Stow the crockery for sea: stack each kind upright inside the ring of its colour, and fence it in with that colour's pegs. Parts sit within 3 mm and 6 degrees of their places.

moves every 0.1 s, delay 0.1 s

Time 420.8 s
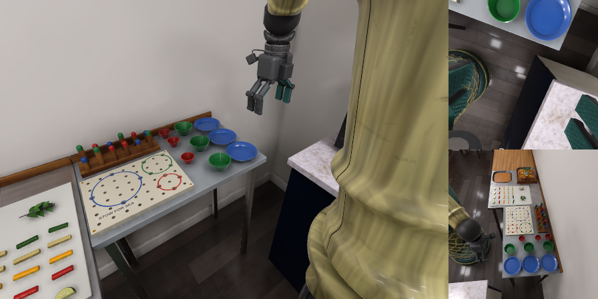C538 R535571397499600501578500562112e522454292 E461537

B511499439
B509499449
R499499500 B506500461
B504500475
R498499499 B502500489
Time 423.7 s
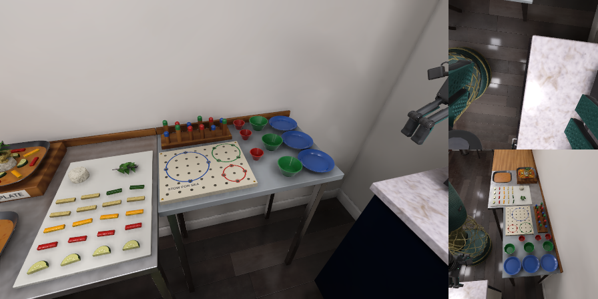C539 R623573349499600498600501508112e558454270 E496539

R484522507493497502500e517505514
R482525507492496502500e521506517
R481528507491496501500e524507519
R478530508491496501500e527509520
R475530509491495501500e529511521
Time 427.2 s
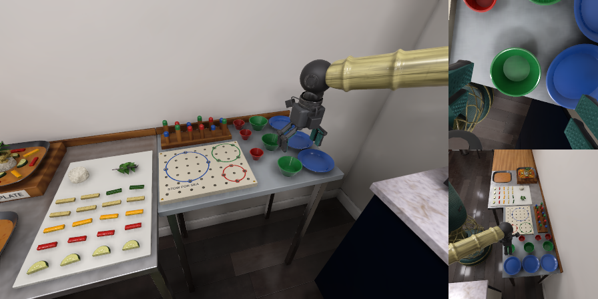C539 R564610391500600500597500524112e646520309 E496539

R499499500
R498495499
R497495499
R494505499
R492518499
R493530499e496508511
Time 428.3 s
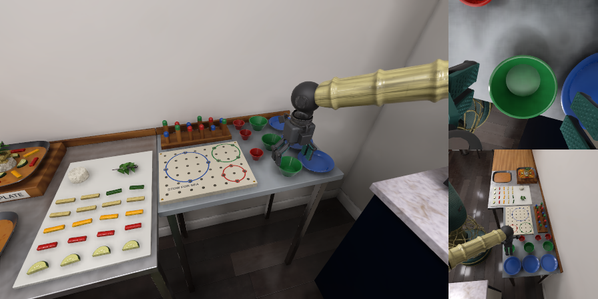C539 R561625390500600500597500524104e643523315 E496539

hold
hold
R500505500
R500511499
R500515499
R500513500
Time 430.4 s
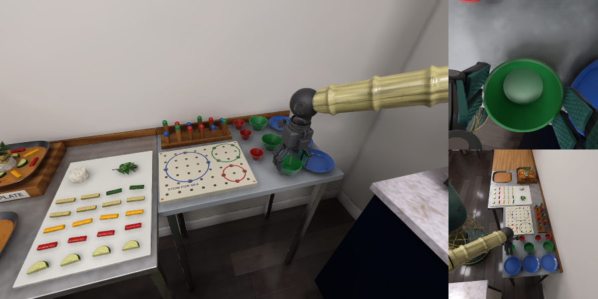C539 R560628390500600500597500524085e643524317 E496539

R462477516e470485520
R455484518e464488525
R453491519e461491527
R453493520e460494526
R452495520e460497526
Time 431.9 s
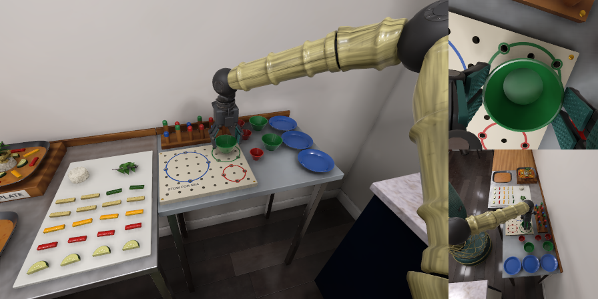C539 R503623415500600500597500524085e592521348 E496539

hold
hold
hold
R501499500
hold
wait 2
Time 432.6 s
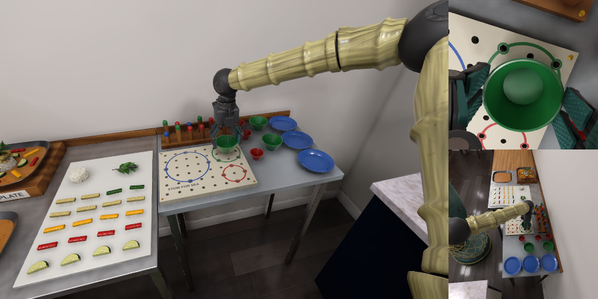C539 R504623415500600500597500524085e593521348 E496539

R499502499
R499505498
R500507498
R500506499
hold
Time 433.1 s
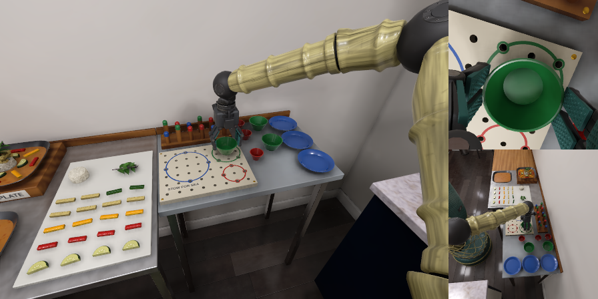C539 R504625414500600500597500524085e592521348 E496539

R499501500
hold
hold
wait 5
R500501500500500500515
hold
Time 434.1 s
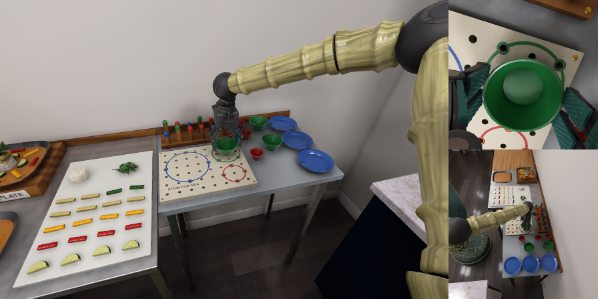C539 R503626414500600500597500524085e592522348 E496539

hold
hold
R499499499
hold
hold
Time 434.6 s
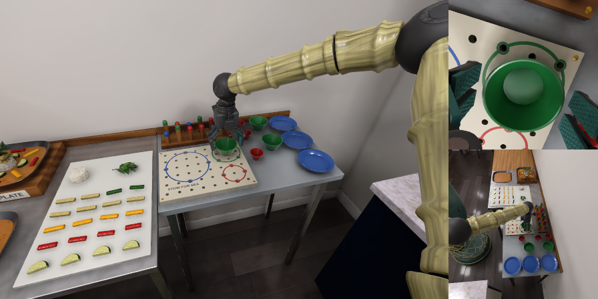C539 R503626414500600500597500524100e592522348 E496539

R500500500
hold
R500497500
R501491500
R508484502e509496495
R520479505e518496491
R533481509e524497489
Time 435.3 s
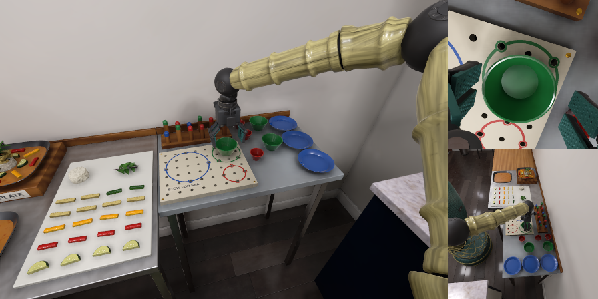C539 R506622415500600500597500524100e594521347 E496539

R542489512e528500489
R546497513500501500504e530504490
R548503513e529507490
R548505513e528509491
R547506513e526510491
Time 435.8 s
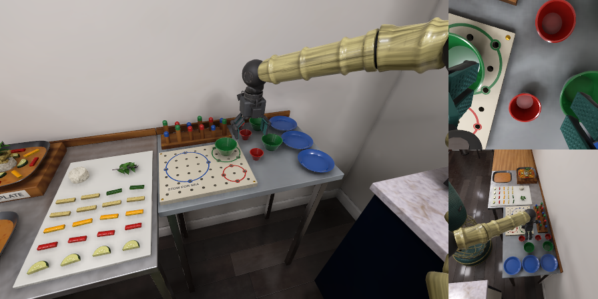C539 R529618421499600500597501523104e608521341 E496539

R545508512e523510492
R541511511500500499500e520511494
R532510509e515509496
R519510505
R508507501
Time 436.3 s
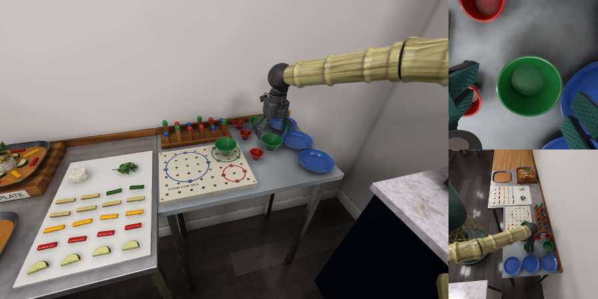C539 R551624427500600500597500523104e620527338 E496539

R502503500
hold
hold
R499505501
R498510501
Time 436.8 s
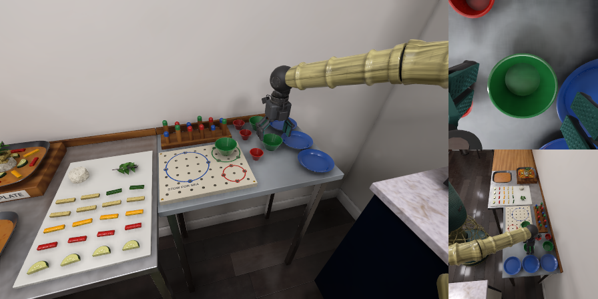C539 R552625427500600500597500523104e621528338 E496539

R498513501
R499512500
R499508499
hold
hold
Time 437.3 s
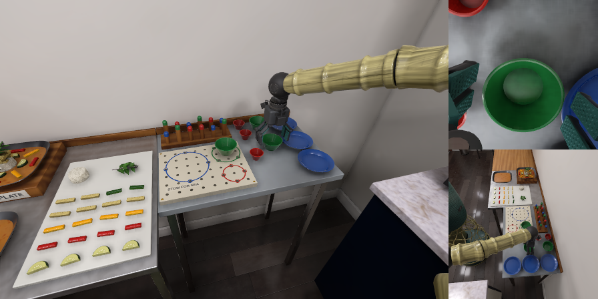C539 R552631428500600500597500523104e620530339 E496539

R500499500500500500477
hold
hold
hold
hold
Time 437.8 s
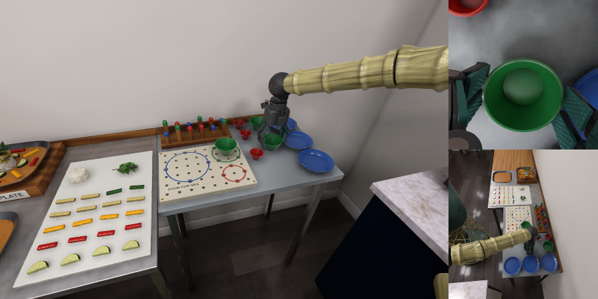C539 R552631428500600500597500523085e620530339 E496539

hold
R499494500500500500494e502500499
R497486499e502497497
R490473497e497489496
R481465494e492483496
R468466491e485481499
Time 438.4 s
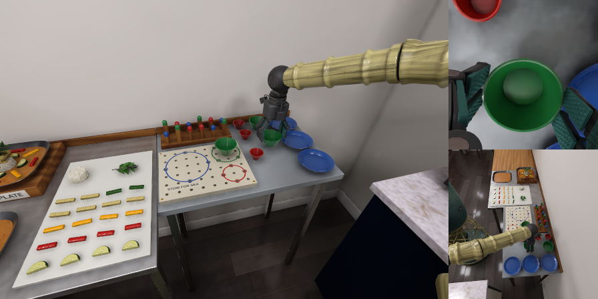C539 R549623427500600500597500523085e620528338 E496539

R458474488e479483503
R452482488e475486507
R450489487e473489509
R450494486e471491509
R450496486e470492509
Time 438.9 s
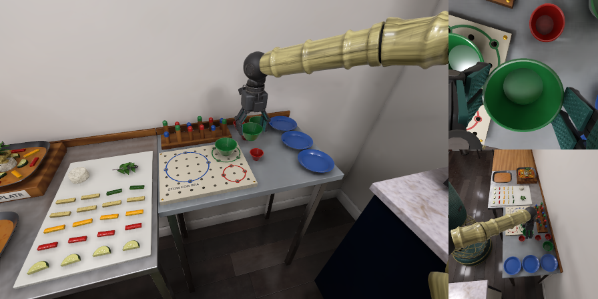C539 R526612421500600500597500523085e609520340 E496539

R452498486e471494509
R457501488e473496509
R470505492e480499507
R483506495e489501505
R494504498
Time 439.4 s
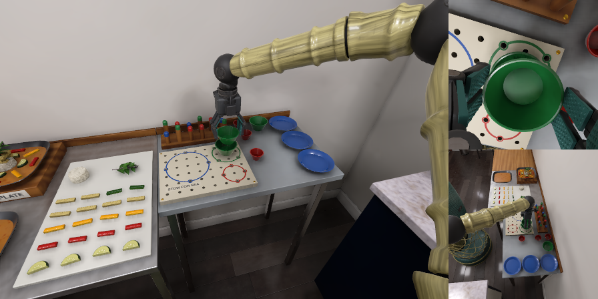C539 R505613415501600500597499523085e594517345 E496539

R499501499
R500500500
hold
hold
hold
R500504499
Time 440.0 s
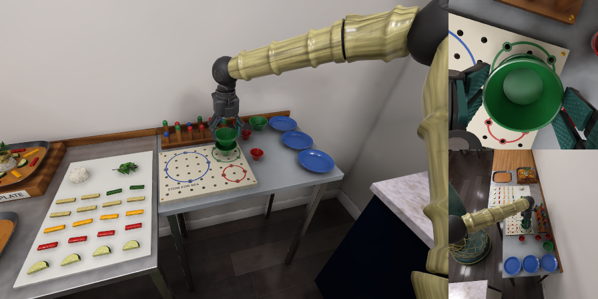C539 R503614415500600500597500523085e593517345 E496539

R500511499
R500517500
R500519500
R500515499
R500509499e501506503
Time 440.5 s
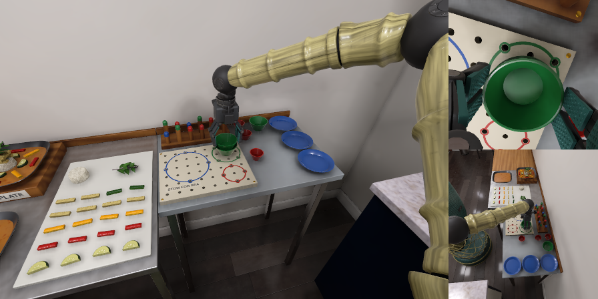C539 R503621415500600500597500523085e592519347 E496539

R500504499
hold
hold
R500500500500500500515
hold
hold
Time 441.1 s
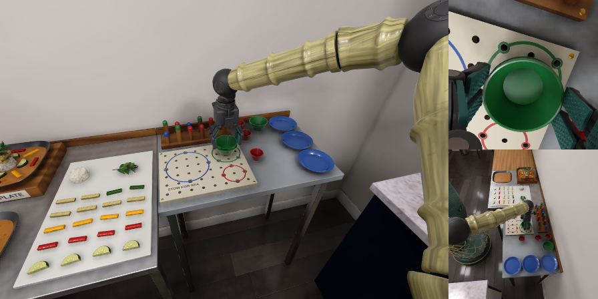C539 R503623415500600500597500523086e592521348 E496539

hold
hold
hold
R500493500
R502486503
R508479512
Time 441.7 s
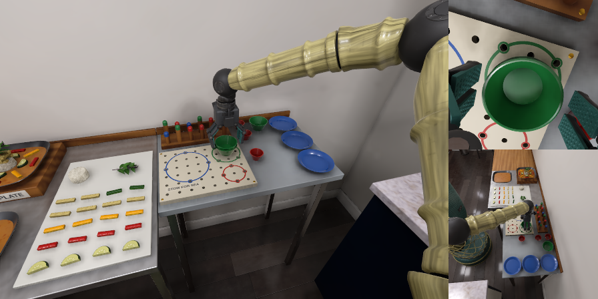C539 R504622415500600500597500523100e593520347 E496539

R516478522e507500497
R524486532e508508501
R530497539500500500504e507514505
R532505541e505518508
R531507541e502518509
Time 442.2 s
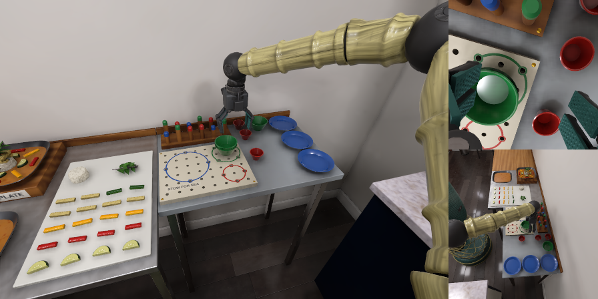C539 R514614428500600500597500523103e596522347 E496539

R531508541e499519509
R531508541e497520510
R531508541e496522511
R531508541
R529510538
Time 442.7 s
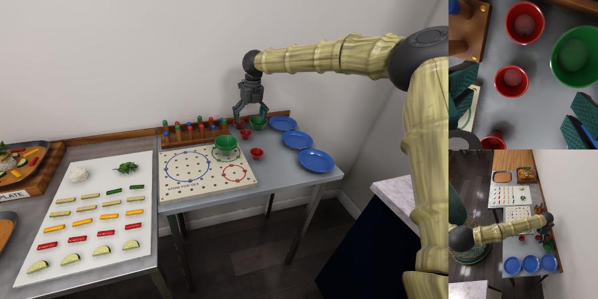C539 R529618448500600499597500523104e595533353 E496539

R525512534
R516513523
R508511512
R503506504
hold
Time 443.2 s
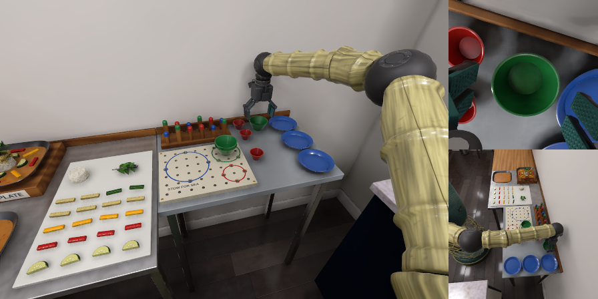C539 R542624465500600500597501523104e591543357 E496539

hold
hold
R499505501
R499511501
R499514500e501509503
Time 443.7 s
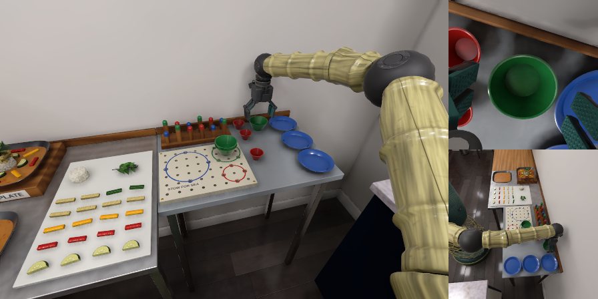C539 R543625465500600500597500523104e591543358 E496539

R499513500e502509502
R500507500
hold
hold
R499500499500500500477
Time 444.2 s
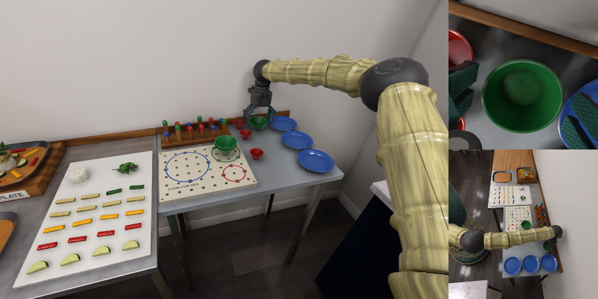C539 R542631466500600500597500523104e591547359 E496539

hold
hold
hold
hold
R500499500500500500494
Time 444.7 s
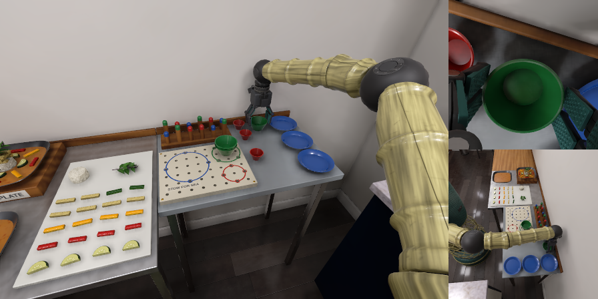C539 R542631465500600500597500523085e591547359 E496539

hold
hold
hold
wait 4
R498492498
R496484496
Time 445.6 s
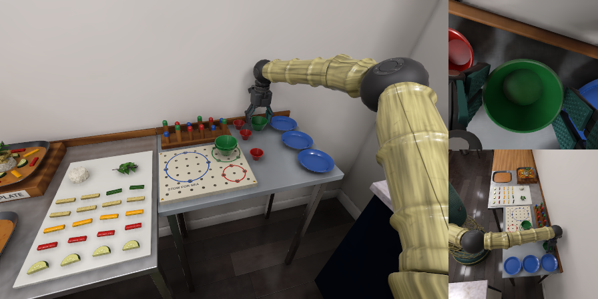C539 R542631465500600500597500523085e591547359 E496539

R490475487
R483470477
R476470468e509473488
R471474463e509474487
R469480460e506475488
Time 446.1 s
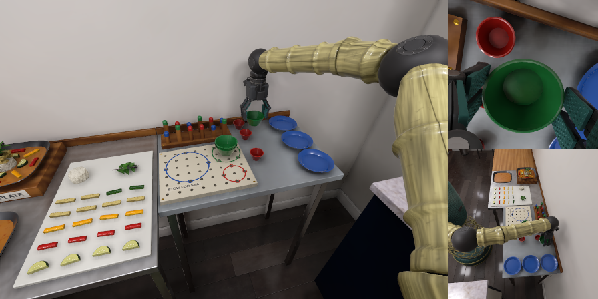C539 R534617455500600501597500523085e594536354 E496539

R469483459e504476488
R468485458e502478489
R468486458e500479490
R467489458e498481491
R467491458e496483492
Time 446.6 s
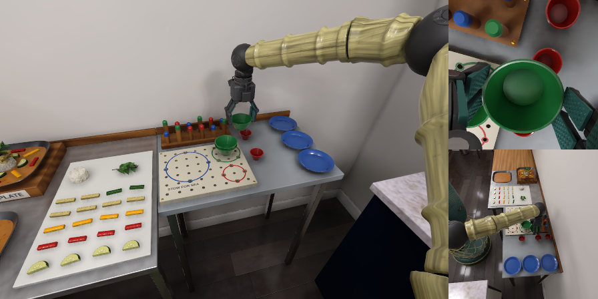C539 R519610435500600501597500523085e596522347 E496539

R469495460e495485493
R472501464e494489496
R481507475
R490511488
R496508496
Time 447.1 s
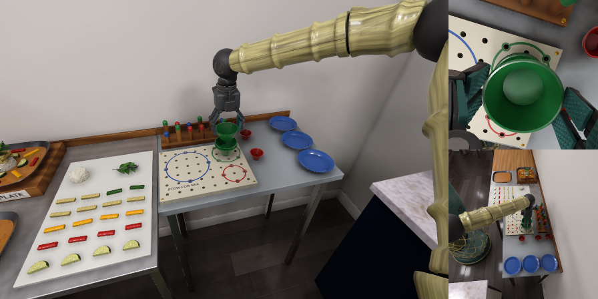C539 R504609415500600501597500523085e594515344 E496539

hold
hold
hold
R500506500
R501512500
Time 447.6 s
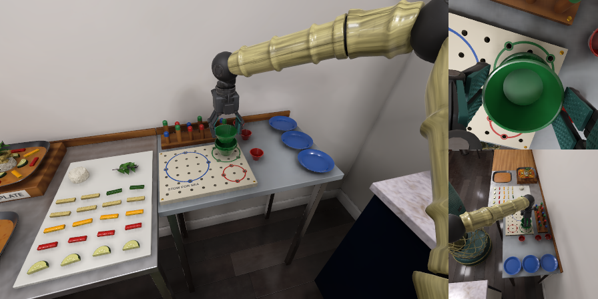C539 R503611415500600500597500523085e593516345 E496539

R501518500
R500519500e500509505
R500516500e500509505
R500509500
hold
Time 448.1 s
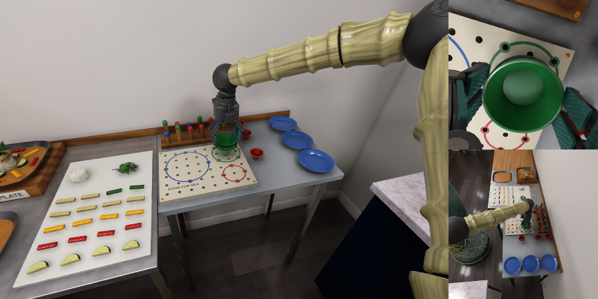C539 R504620415500600500597500523085e593519347 E496539

R499500499
hold
hold
R500500500500500500515
hold
hold
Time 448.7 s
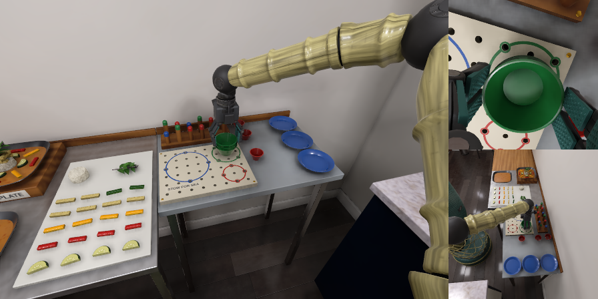C539 R503620415500600500597500523085e593520347 E496539

hold
hold
hold
R500494500
R503487500
R512477498
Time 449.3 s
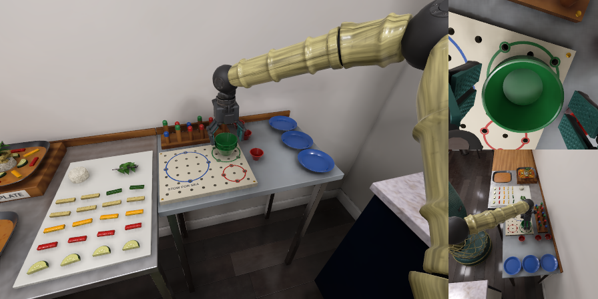C539 R504620415500600500597500523100e593519347 E496539

R523473496e522490486
R536479494e533494483
R546491493500500500471e538498481
R548504493e538502482
R544515493e534508487
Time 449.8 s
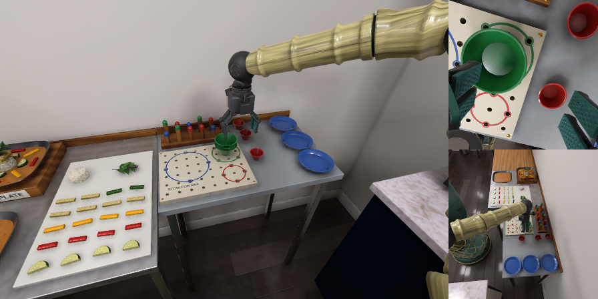C539 R518610412500600501597500523096e606515339 E496539

R532527495e523512495
R519534497e512513501
R508530498e505512504
R503519499
R501508499
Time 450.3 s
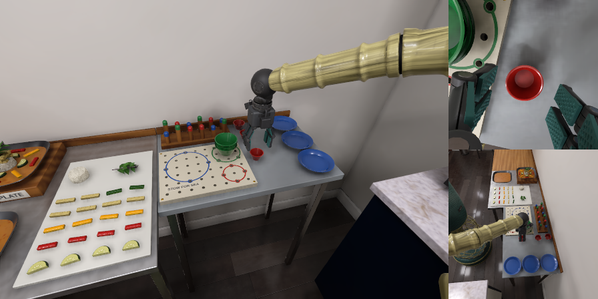C539 R533623410500600500597500523071e617521336 E496539

hold
R498499500
hold
hold
R500500500
